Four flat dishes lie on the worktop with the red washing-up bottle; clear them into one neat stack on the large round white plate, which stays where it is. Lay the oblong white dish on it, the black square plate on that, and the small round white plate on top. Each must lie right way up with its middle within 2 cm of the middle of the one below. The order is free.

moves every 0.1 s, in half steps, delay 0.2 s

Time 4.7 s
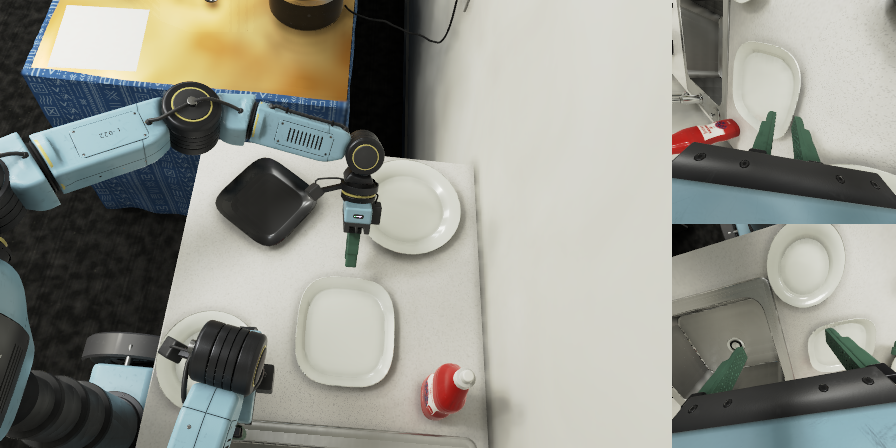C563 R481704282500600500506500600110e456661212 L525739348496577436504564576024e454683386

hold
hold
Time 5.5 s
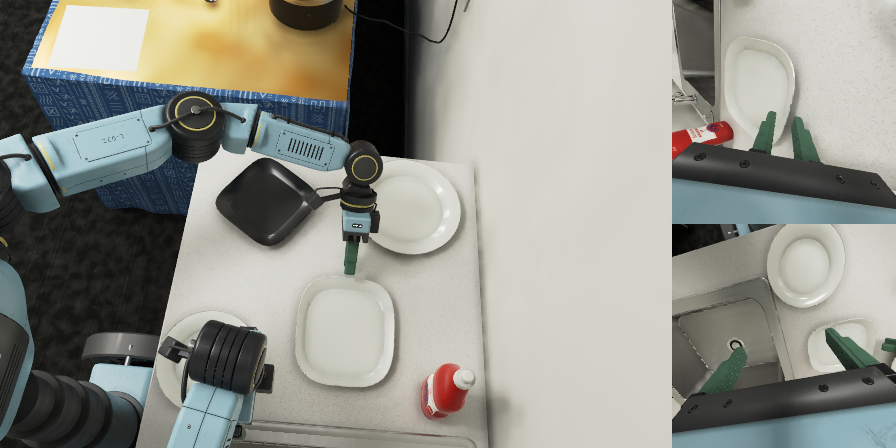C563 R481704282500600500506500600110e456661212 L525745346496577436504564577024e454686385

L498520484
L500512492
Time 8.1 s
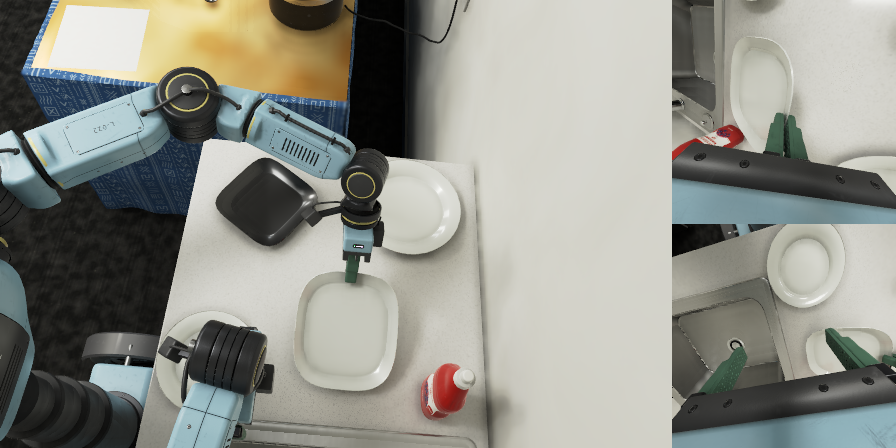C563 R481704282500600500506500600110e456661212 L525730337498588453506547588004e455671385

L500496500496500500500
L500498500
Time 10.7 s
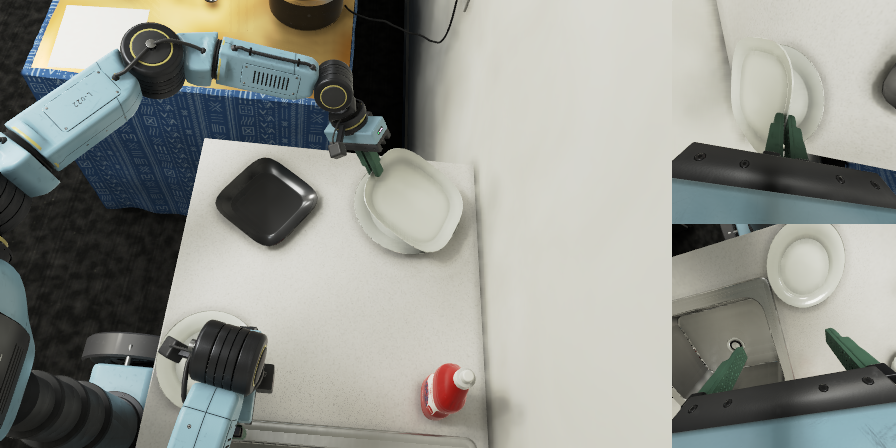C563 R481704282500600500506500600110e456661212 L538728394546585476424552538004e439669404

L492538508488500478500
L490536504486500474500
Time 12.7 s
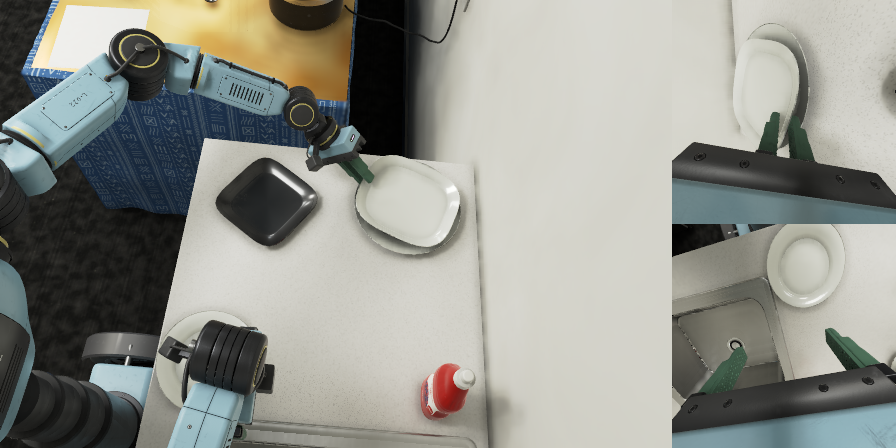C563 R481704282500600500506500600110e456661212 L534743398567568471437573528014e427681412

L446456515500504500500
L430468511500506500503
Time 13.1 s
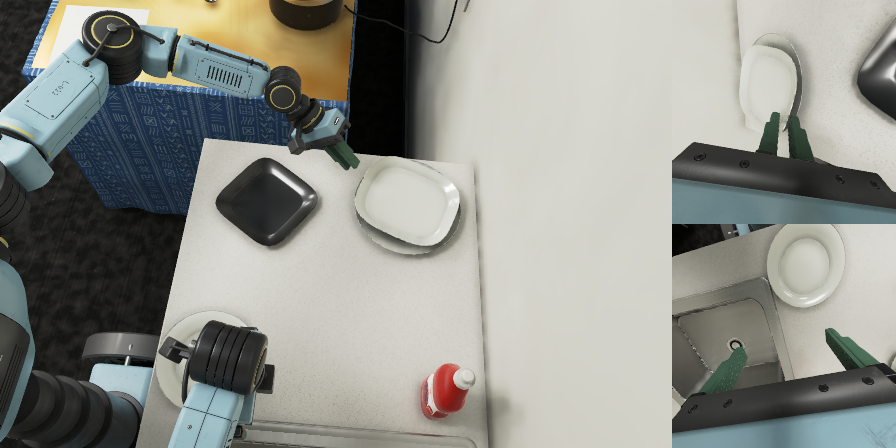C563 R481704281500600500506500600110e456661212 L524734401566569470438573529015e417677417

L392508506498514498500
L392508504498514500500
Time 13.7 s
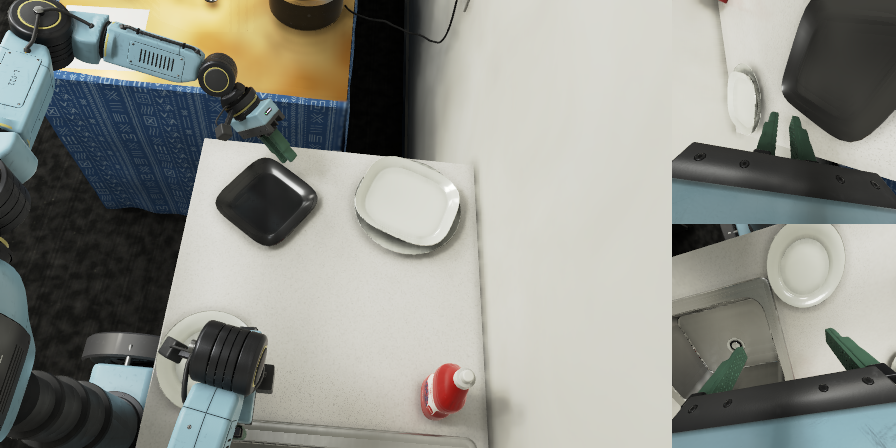C563 R481704281500600500506500600110e456661212 L490735403562568461443573537017e387677424

L398520507500512500500e410512483
L412526505500508500500e424510481
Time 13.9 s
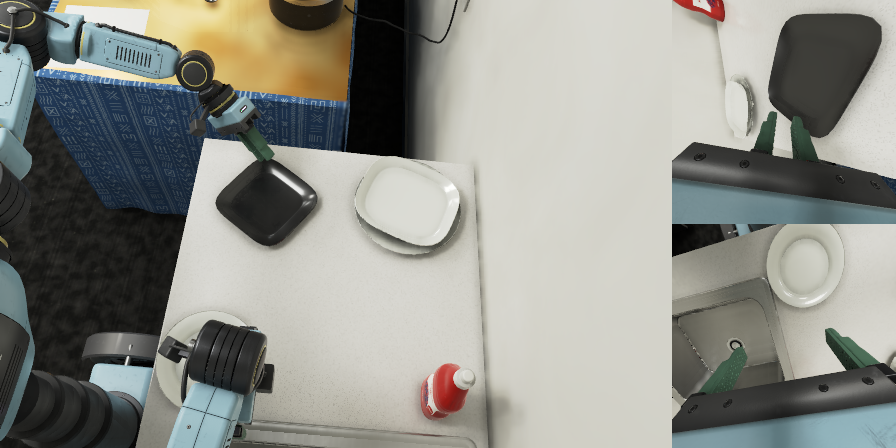C563 R481704282500600500506500600110e456661212 L479736404560567457446574540021e376678423

L434530505500504502500
L460522503
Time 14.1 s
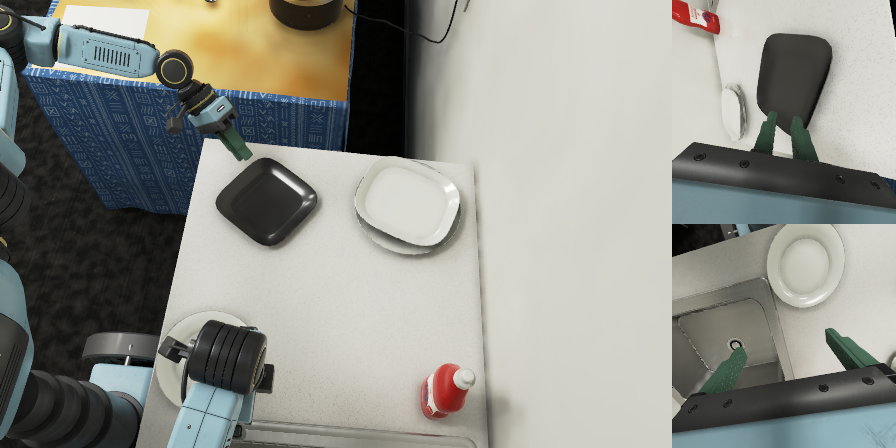C563 R481704282500600500506500600110e456661212 L470737404559567455447574541021e366680421

L482514502
L494506500
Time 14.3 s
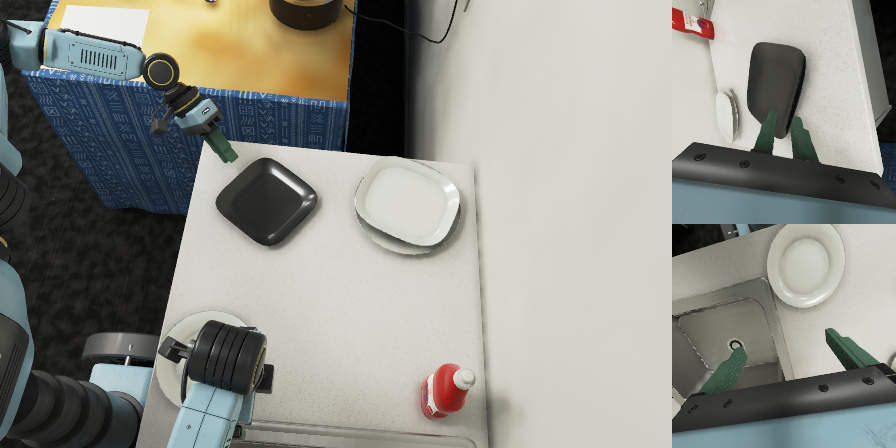C563 R481704282500600500506500600110e456661212 L461741404558567454448574542021e360681419

hold
hold
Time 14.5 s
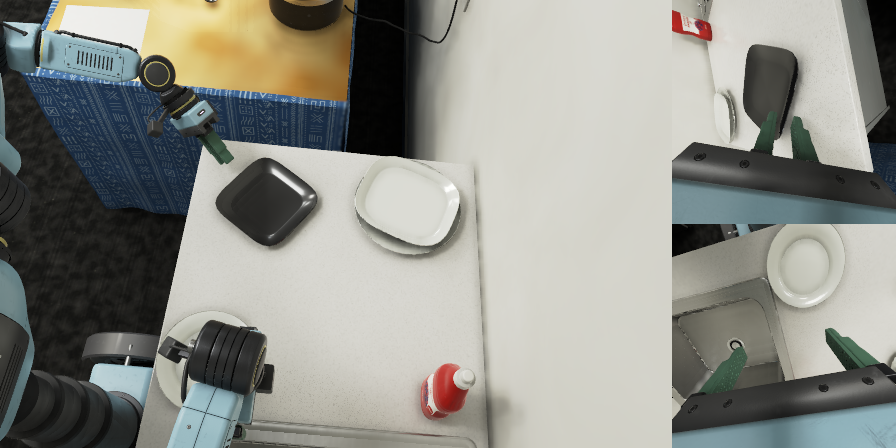C563 R481704282500600500506500600110e456661212 L460742404558567454448574542021e358681419

L508508496
L514516490
L520524482
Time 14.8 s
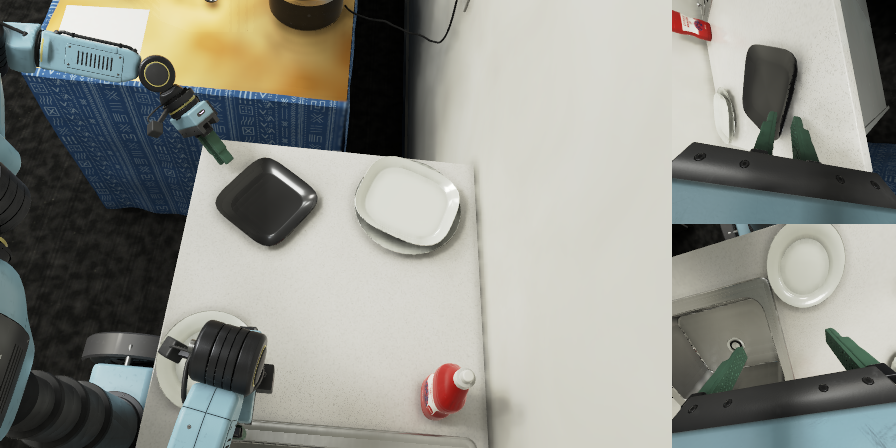C563 R481704282500600500506500600110e456661212 L460742404558567454448574542021e358681419

L524530478
L524528478
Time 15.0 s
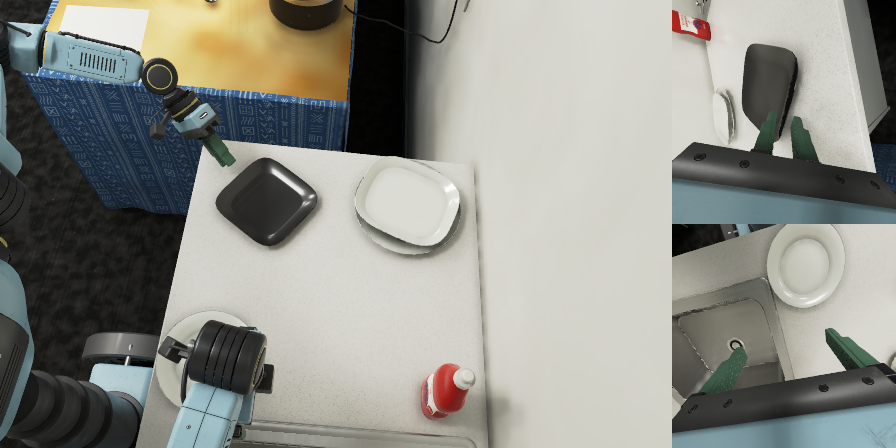C563 R481704282500600500506500600110e456661212 L461744403558567454448574542021e360681419

L522520482
L516510488
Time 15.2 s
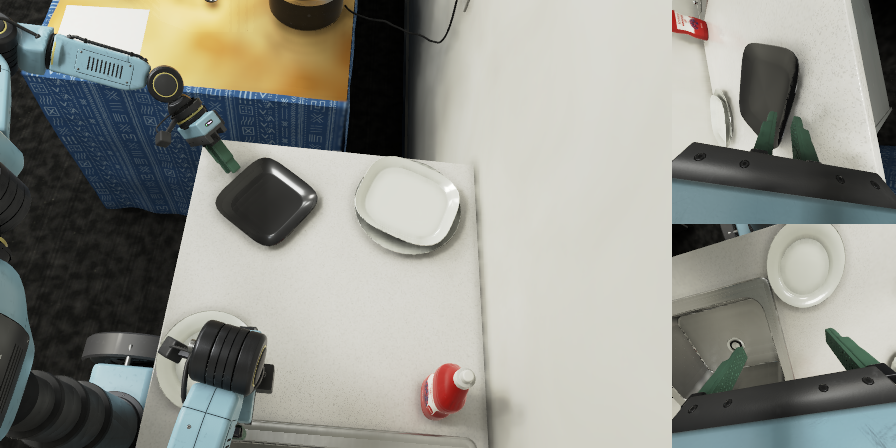C563 R481704282500600500506500600110e456661212 L463746402558567454448574542021e363681420

L510504492
L504500496
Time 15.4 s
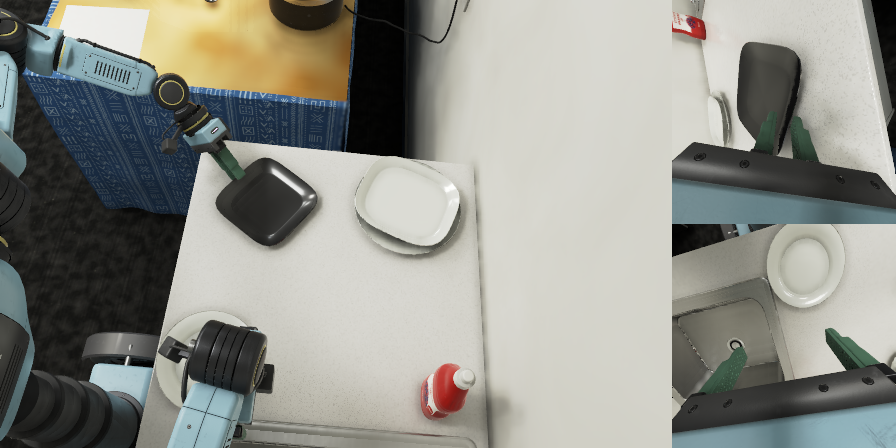C563 R481704282500600500506500600110e456661212 L466749399558567454448574542021e366681421

hold
hold
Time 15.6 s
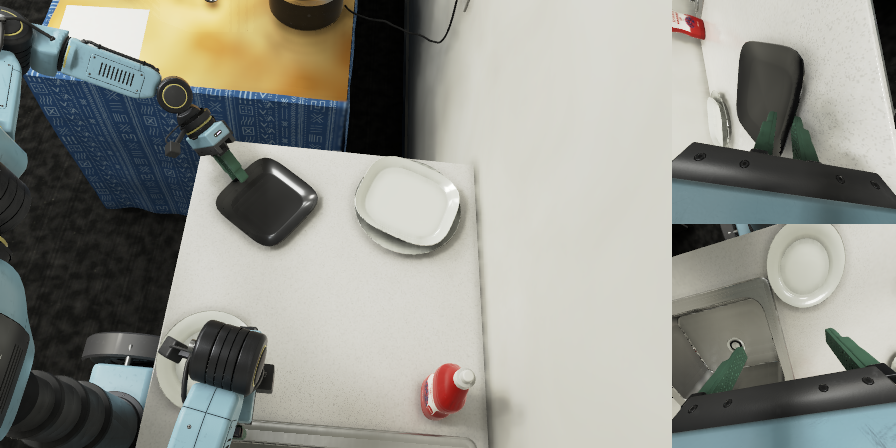C563 R481704282500600500506500600110e456661212 L468750398558567454448574542021e368681422

L500500500498500500479
hold
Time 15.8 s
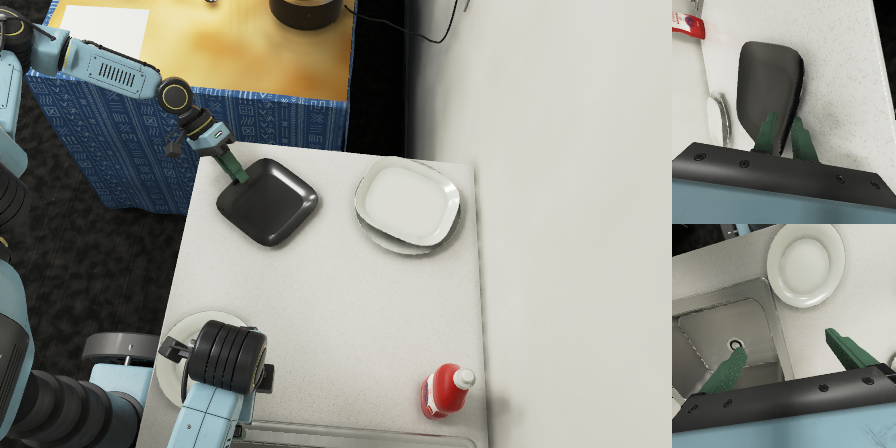C563 R481704282500600500506500600110e456661212 L468750398558567454447574542021e368681422

hold
hold
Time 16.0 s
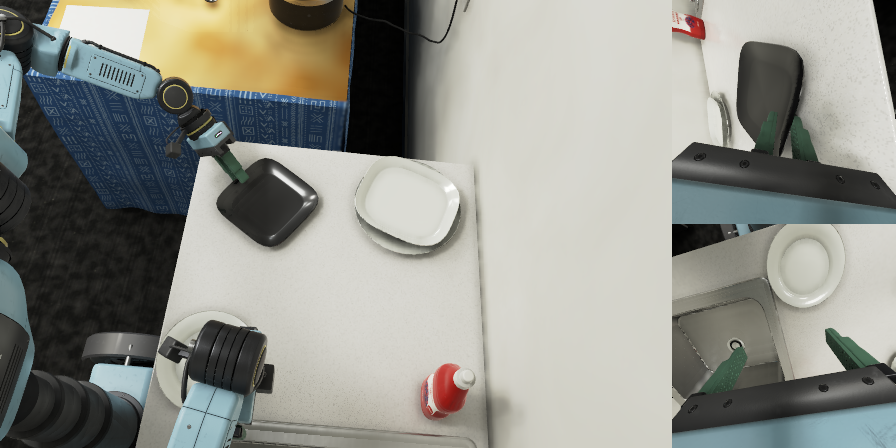C563 R481704282500600500506500600110e456661212 L468750398558567454447574542013e368681422

hold
hold
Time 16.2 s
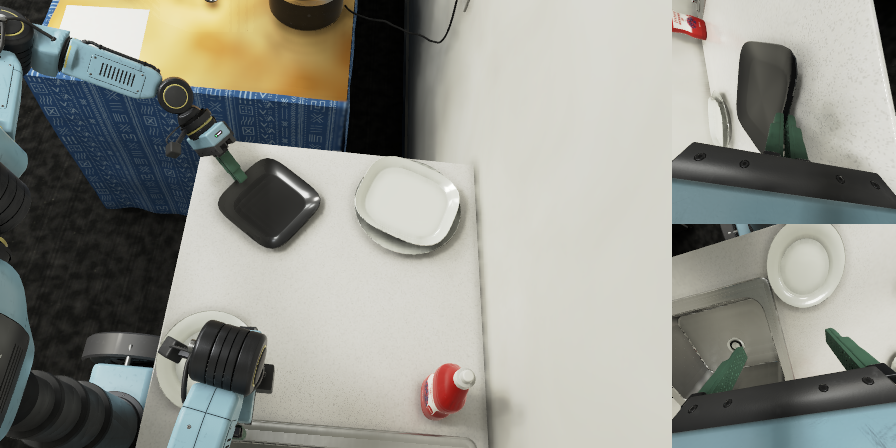C563 R481704282500600500506500600110e456661212 L468750398558567454448574542004e368682422

L500494500500500500500
L500486500498500498500
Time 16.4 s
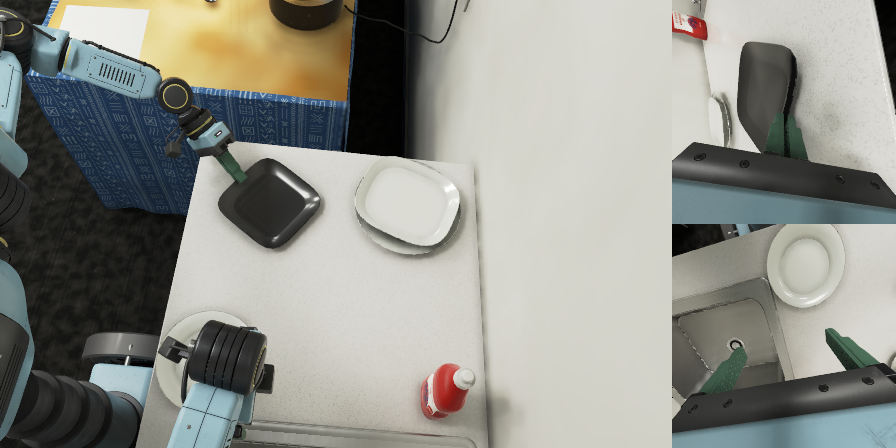C563 R481704282500600500506500600110e456661212 L468750398558567453448575542004e368682422

L498474502496500494500
L498462502496500492500
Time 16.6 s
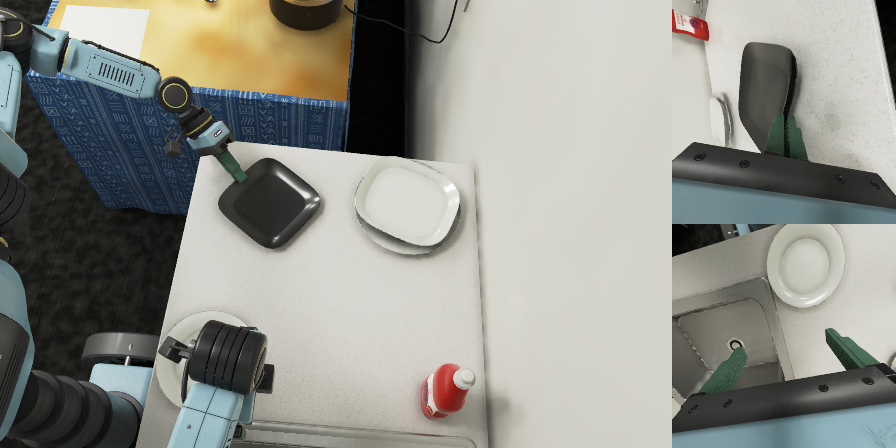C563 R481704282500600500506500600110e456661212 L468749398559566453448575541004e367682422

L498456500494500492500
L498456500492500490500
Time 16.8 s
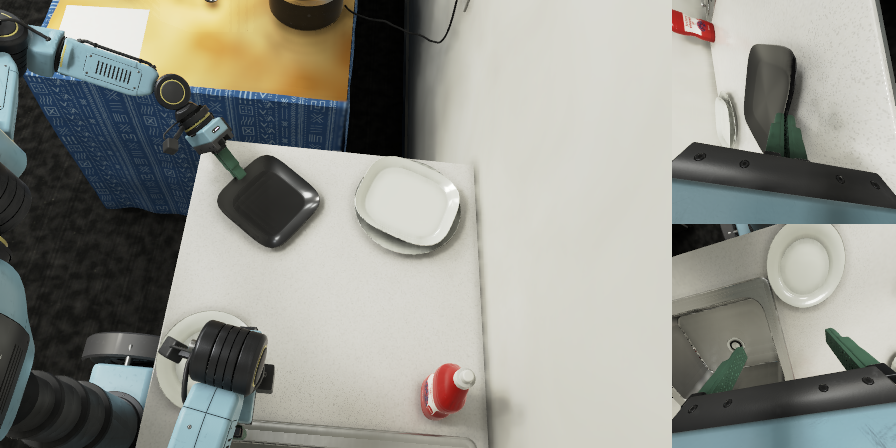C563 R481704282500600500506500600110e456661212 L468746398560564452450577540003e366682421

L500464502492500492500
L500476502494500494500
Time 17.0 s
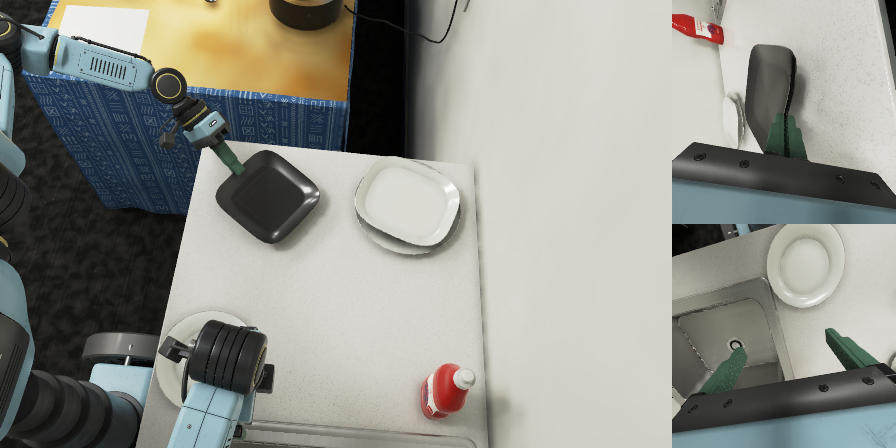C563 R481704282500600500506500600110e456661212 L467742398561562451452578539003e363682420

L500490500
hold
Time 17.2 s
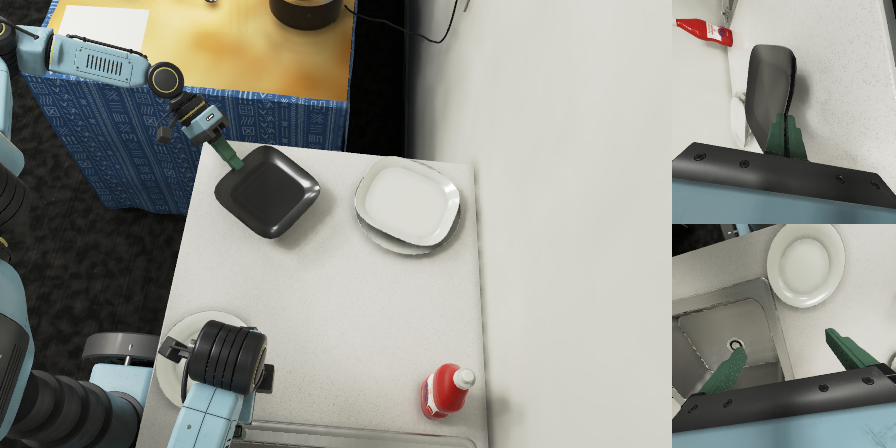C563 R481704282500600500506500600110e456661212 L467738398563559450454581537003e361683420

hold
hold
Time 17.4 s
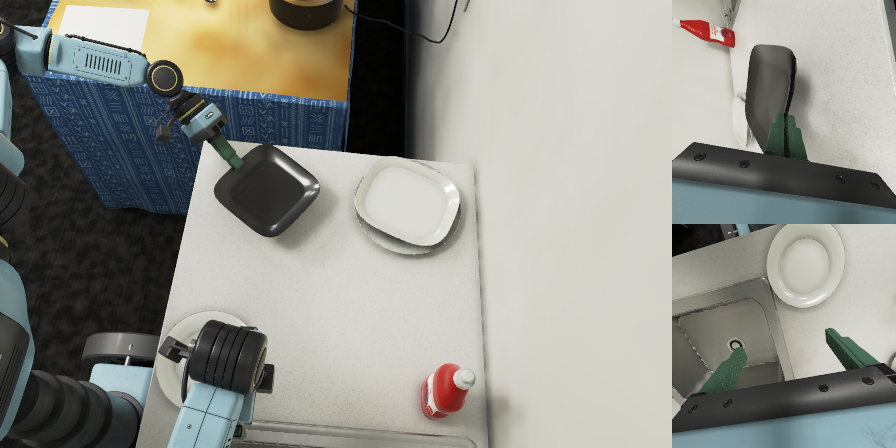C563 R481704282500600500506500600110e456661212 L467737398564558449455581536003e361683420

L512494498498498498500
L528492498498496496500
L552488499496494496500
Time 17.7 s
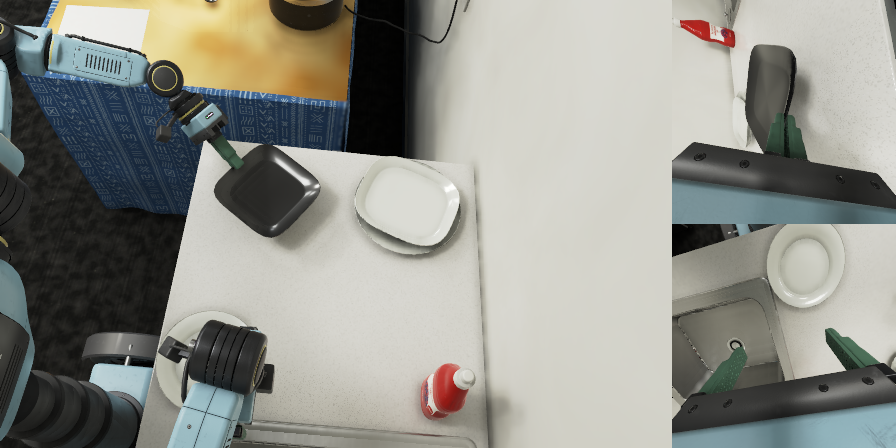C563 R481704282500600500506500600110e456661212 L467737398564558449455581536003e361683420

L572486499496492496500
L590486495498492496500
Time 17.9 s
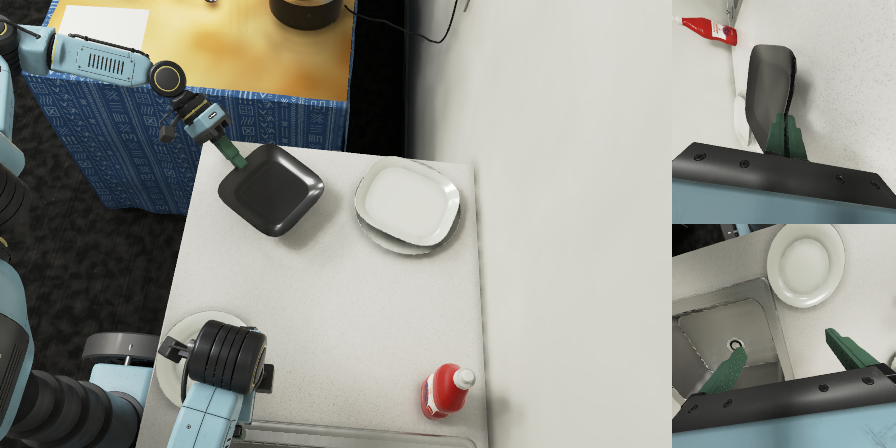C563 R481704282500600500506500600110e456661212 L470736398565557450455582535003e363683420

L600488495498490496500
L602492495498490498500
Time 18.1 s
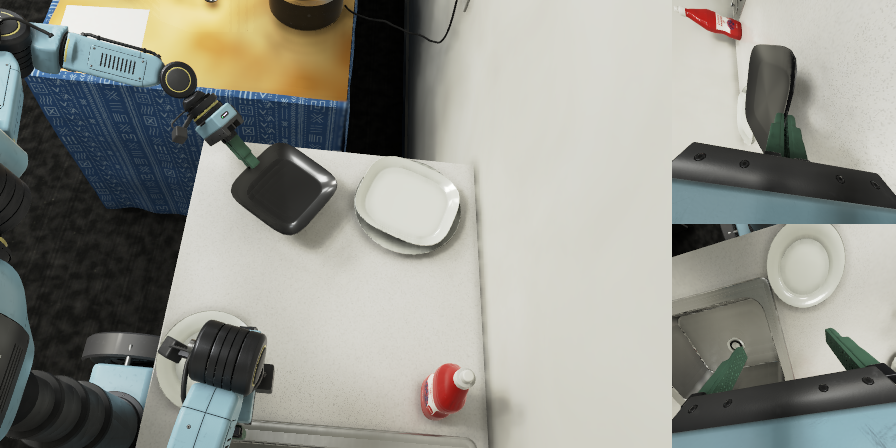C563 R481704282500600500506500600110e456661212 L476735398566556451455583534003e370682422

L604496495498490498500
L604498497498490498500
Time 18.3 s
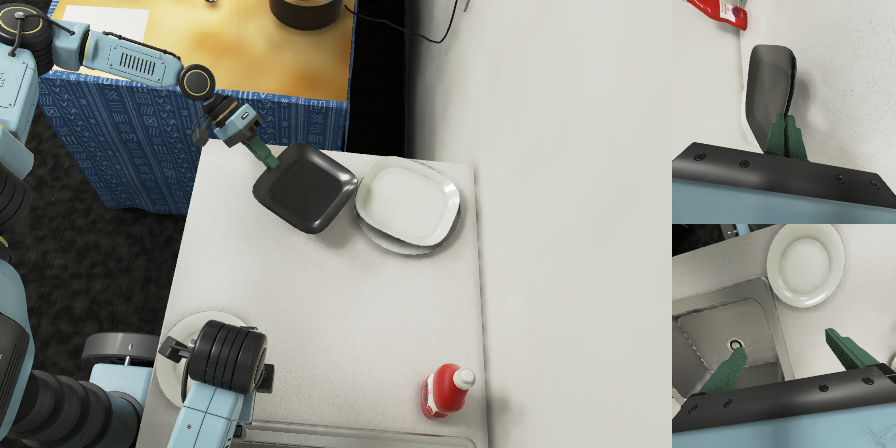C563 R481704282500600500506500600110e456661212 L489734398569555453454583531003e379681423

L604496497500488498500
L602500497500488500500
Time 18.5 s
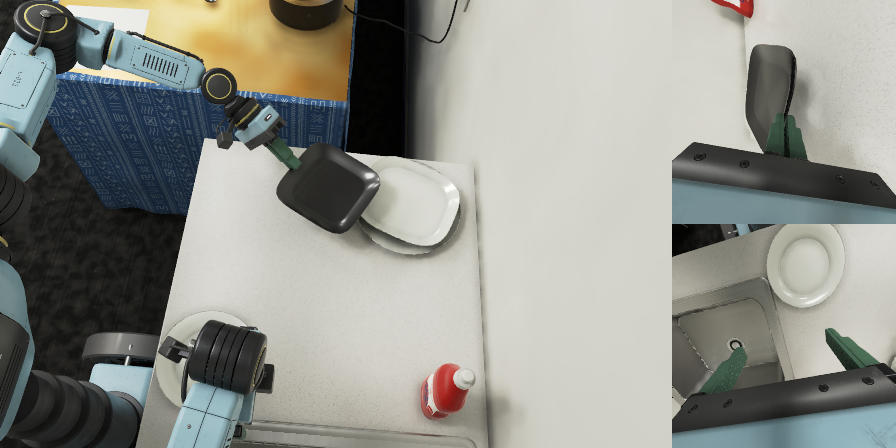C563 R481704282500600500506500600110e456661212 L497734398570555455454583530003e390679424

Re500500500 L602502495498490500500e594502473
L598506495498490498500e586516467
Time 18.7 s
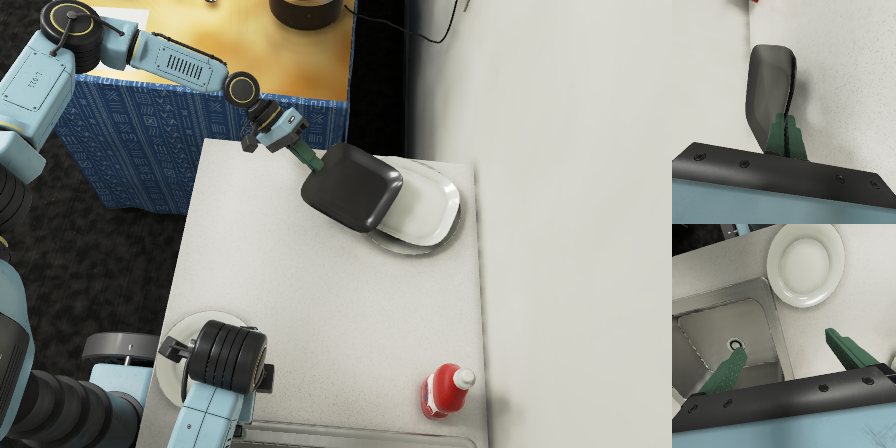C563 R481704282500600500506500600110e456661212 L509734398572555458453584528003e402677422

L590512497500490498500e578526465
L572516499502492500500e564526467
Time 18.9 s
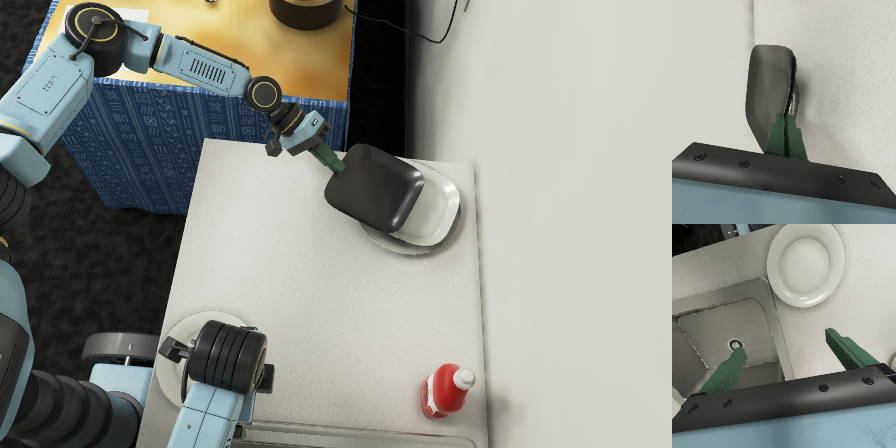C563 R481704282500600500506500600110e456661212 L523734397574555462451583526003e412676419

L548524499500494502500e546528473
L526528500500496502500e524526482
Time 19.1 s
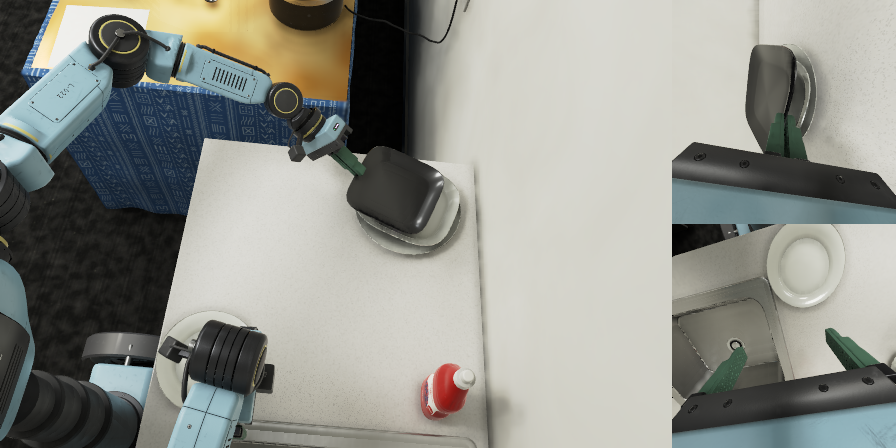C563 R481704282500600500506500600110e456661212 L533735397575555464450583524003e421679416

L508528502e514520490
L500516502500500500500e506510496
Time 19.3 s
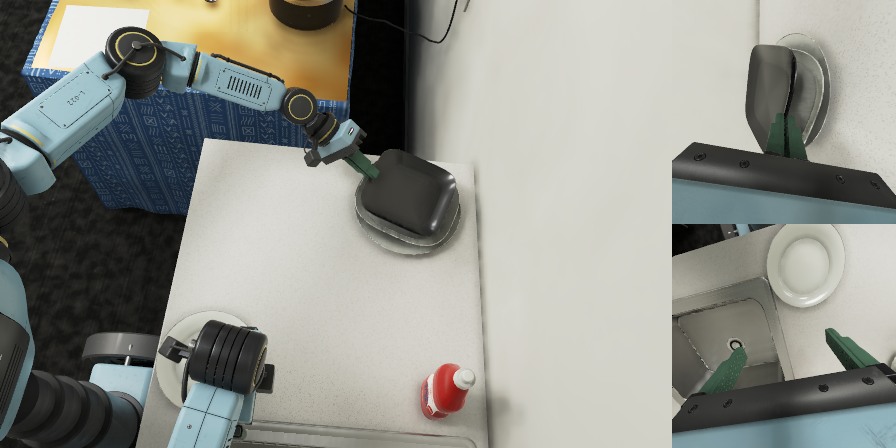C563 R481704282500600500506500600110e456661212 L539738396575556466448583523003e427681412

L500506500502500500511e502506498
hold
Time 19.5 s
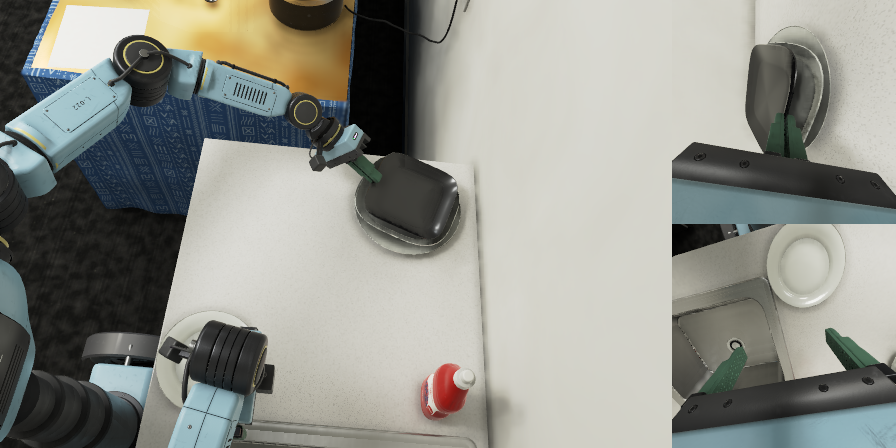C563 R481704282500600500506500600110e456661212 L540741397575557467447582523003e429684411

hold
hold
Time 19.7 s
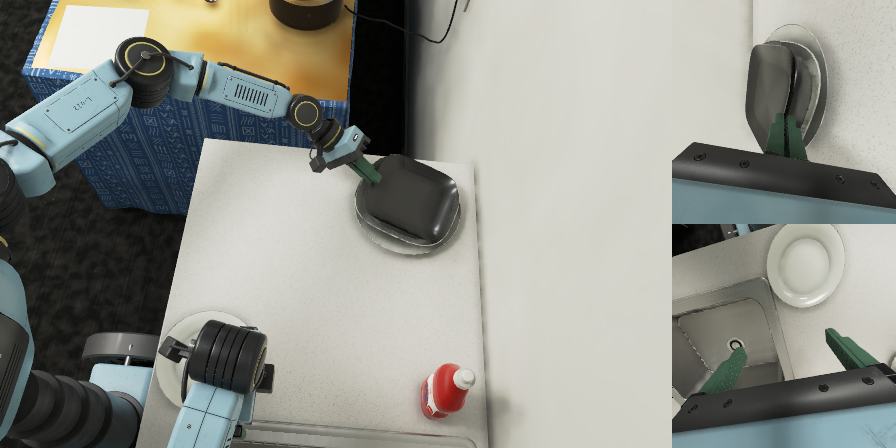C563 R481704282500600500506500600110e456661212 L540742397575558467447581524007e429684411

hold
hold
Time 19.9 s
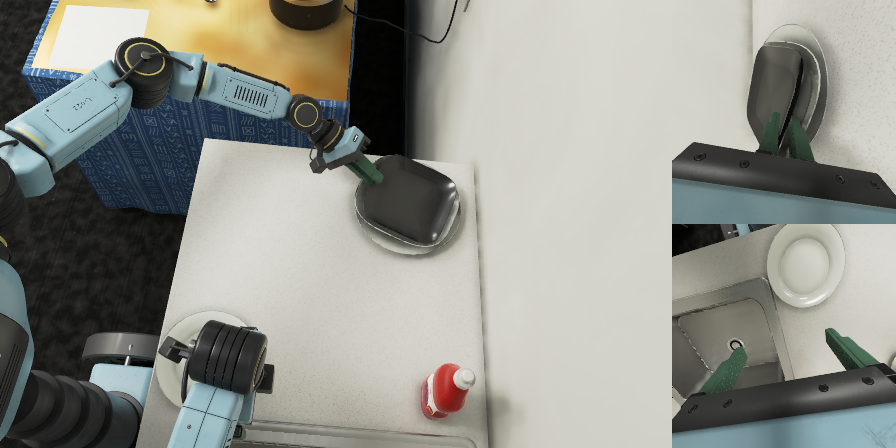C563 R481704282500600500506500600110e456661212 L540742397575558467447582524014e429684411

L500502498502500506500
L498504500506500512500
L494498502506502514500
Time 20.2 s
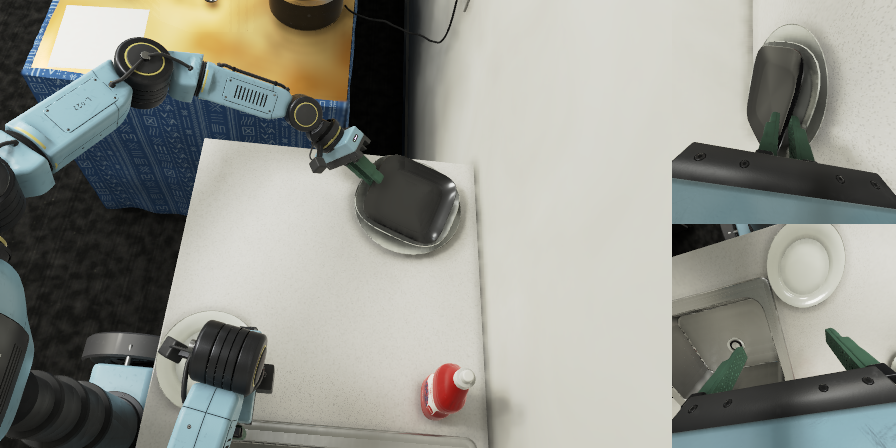C563 R481704282500600500506500600110e456661212 L540742397575558467447582524014e429684411

L486492506506500514500
L478480510
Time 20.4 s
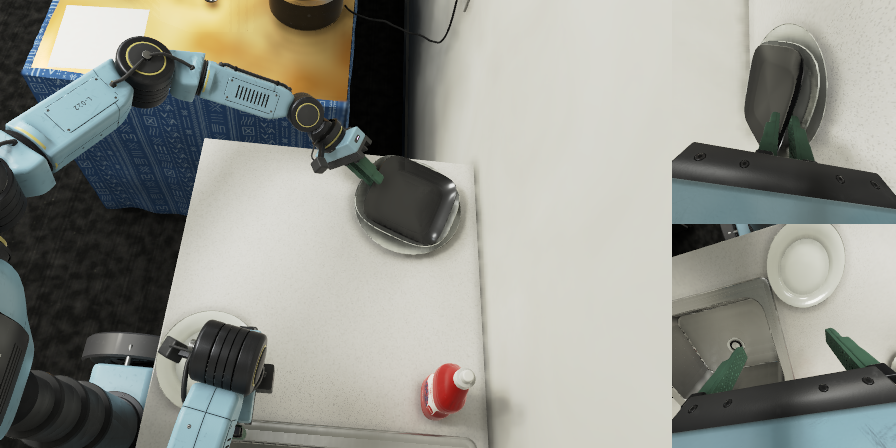C563 R481704282500600500506500600110e456661212 L540743397572562468444579525014e430683410

L472468512502500504500
L464456509500504502500
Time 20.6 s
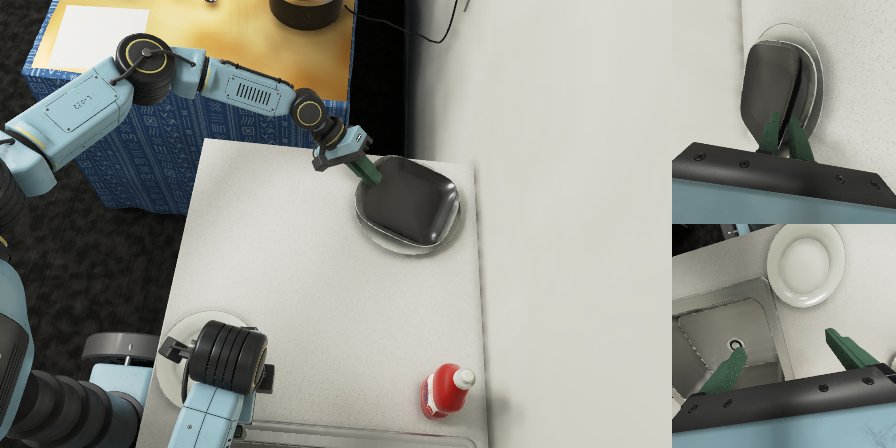C563 R481704282500600500506500600110e456661212 L539742397569566470440575527014e430680410

L458450501500508500503
L448466477500518500500
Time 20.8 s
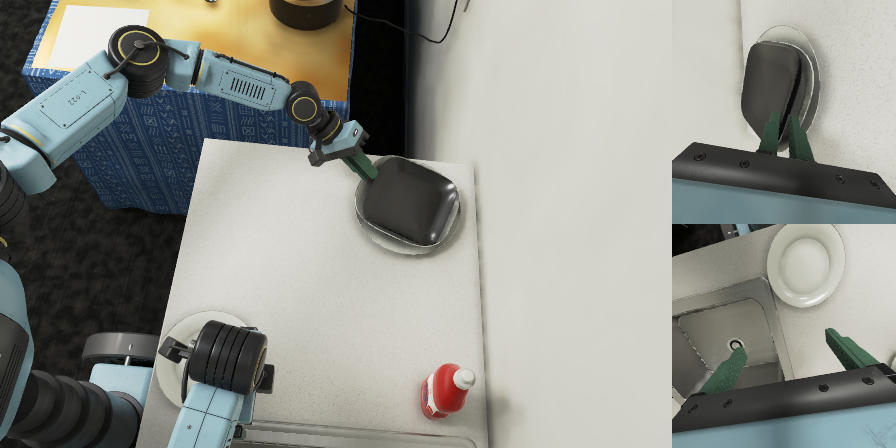C563 R481704282500600500506500600110e456661212 L536738399568567470439574527014e427678412

L441486451500528500500
L437498435500534500500
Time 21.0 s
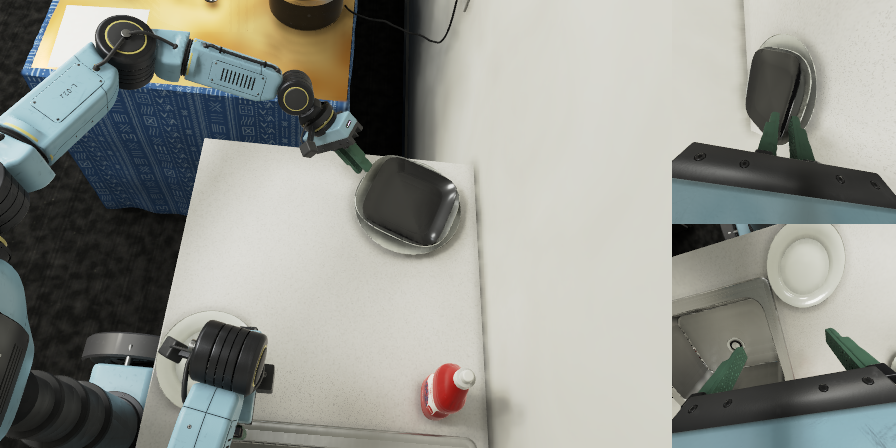C563 R481704282500600500506500600110e456661212 L531733399567567468439574529017e422676415

L433502429500538500500
L431506427500538500500
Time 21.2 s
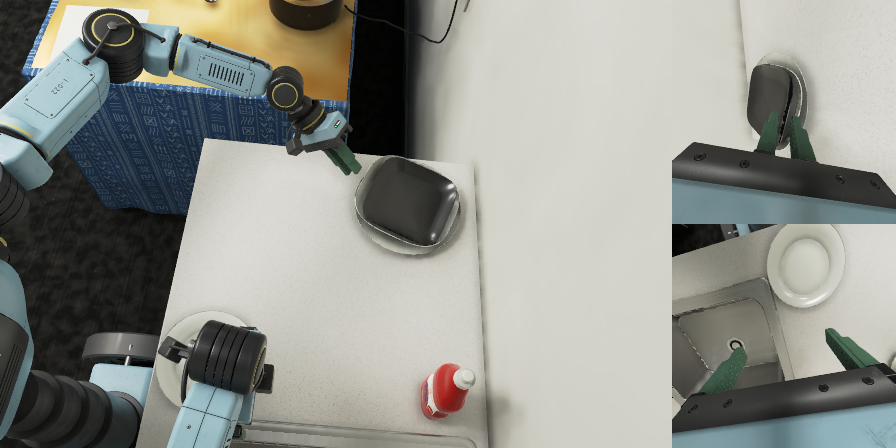C563 R481704282500600500506500600110e456661212 L525731394564567462443574535017e417675417

L431504429500538498504
L431506429500540500500
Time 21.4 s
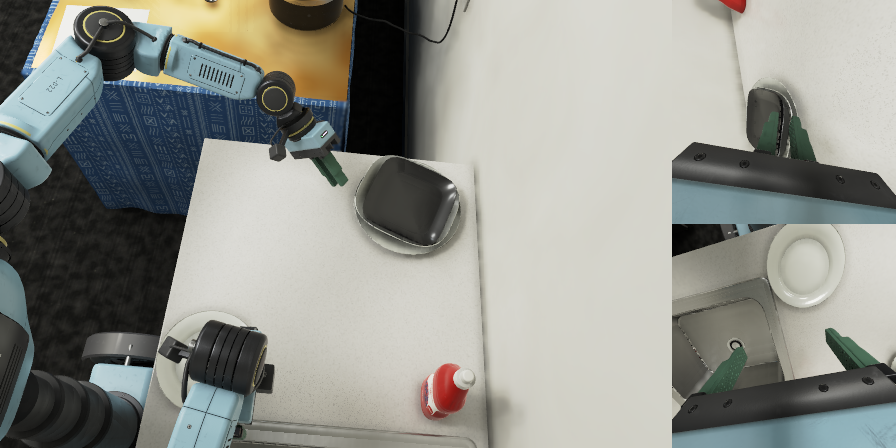C563 R481704282500600500506500600110e456661212 L520731388559567456446574541017e414676419

L431506431500538500500
L431506431498538500500
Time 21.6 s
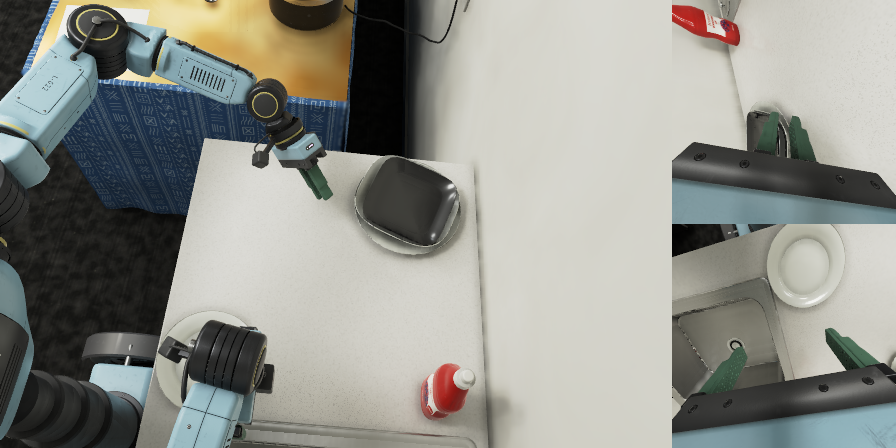C563 R481704282500600500506500600110e456661212 L512732380553567448453574548017e411676420

L431506431498538500503
L431504431500538500500
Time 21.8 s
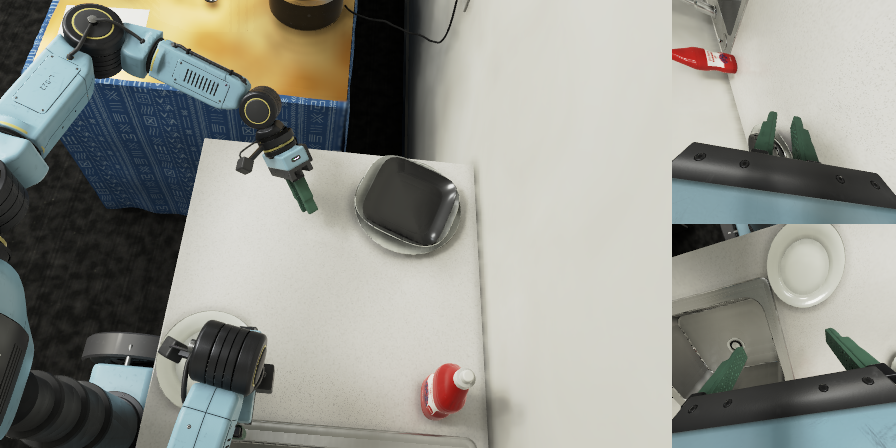C563 R481704282500600500506500600110e456661212 L503733370542567439462574556021e409677421

L431506431500538500500
L429506433500538500500
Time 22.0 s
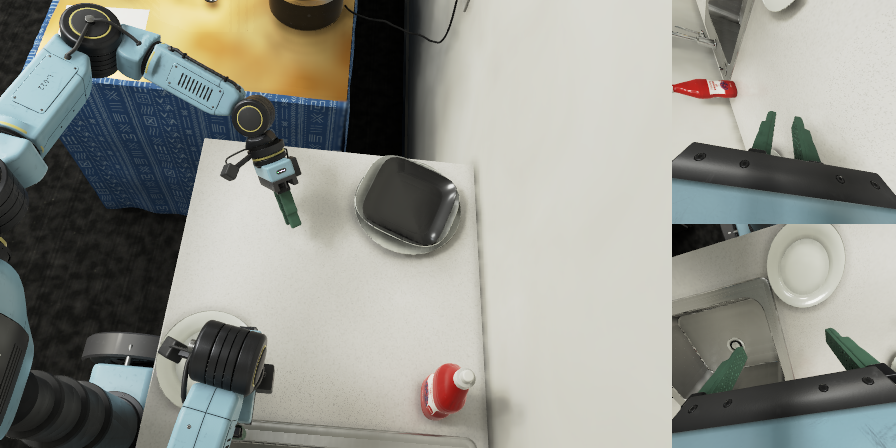C563 R481704282500600500506500600110e456661212 L495733363534567433471574560024e408677421

L429506433500538502503
Re500500502 L431506433500538502500e518494494
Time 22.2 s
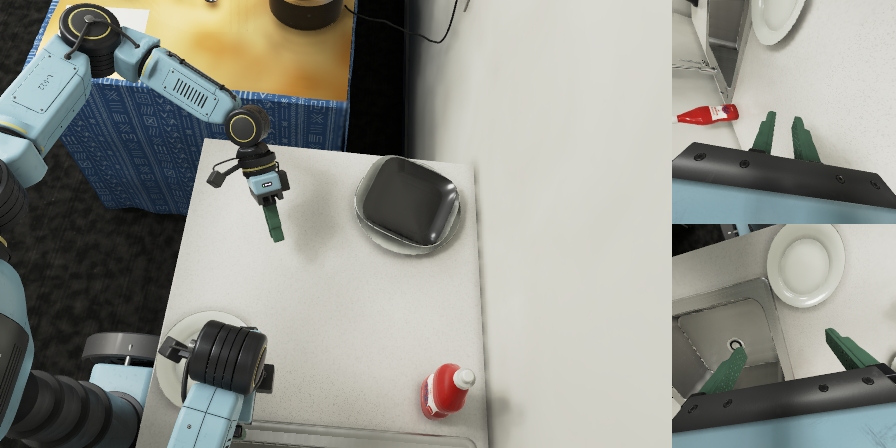C563 R481704282500600500506500600110e456661212 L488734355524567430480574564024e408677421

L431508433500536500500
L435514439500530500500
